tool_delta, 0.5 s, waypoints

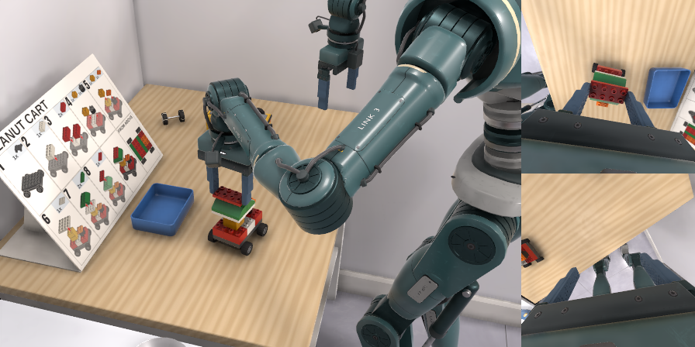R 177 626 1160, 0 100 0, 61 0 79, 110. L -55 699 892, 0 100 -1, -88 0 48, 63. Base. Camera 840, 0 59 81, 100 -1 0

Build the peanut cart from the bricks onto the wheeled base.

R500500500 L490500505500500500488
